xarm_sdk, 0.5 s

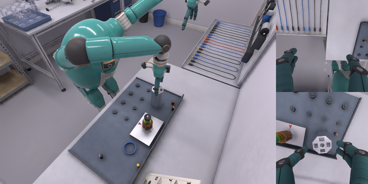R 527 -76 160, 1 1 -100, -34 94 1, 75, tips 0 -47 145, 12 46 147, -12 46 146. L 485 348 301, 0 0 -100, 0 -100 0, 126, tips 0 75 145, 12 -74 147, -12 -74 147. Base. Camera 748 -564 728, -38 54 -76, 83 55 -2
right.set_servo_cartesian([526.5, -75.6, 160.4, 179.6, 0.5, -160.2])
right.set_gripper_position(509)
right.move_thumb(0.0, -46.7, 145.4)
right.move_index(11.5, 45.9, 146.7)
right.move_middle(-11.5, 45.7, 146.4)
left.set_servo_cartesian([484.9, 348.4, 301.0, 180.0, 0.0, 0.1])
left.set_gripper_position(850)
left.move_thumb(0.0, 75.1, 145.5)
left.move_index(11.5, -74.1, 146.5)
left.move_middle(-11.5, -74.1, 146.5)
base.move(0.0, 0.0, 0.0)

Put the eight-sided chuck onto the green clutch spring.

right.set_servo_cartesian([527.6, -76.1, 123.8, 179.8, 0.8, -158.7])
right.set_gripper_position(513)
right.move_thumb(0.0, -47.1, 145.3)
right.move_middle(-11.5, 46.1, 146.4)
left.set_servo_cartesian([484.9, 348.4, 300.9, 180.0, 0.0, 0.1])
base.move(-0.1, -0.1, 0.0)
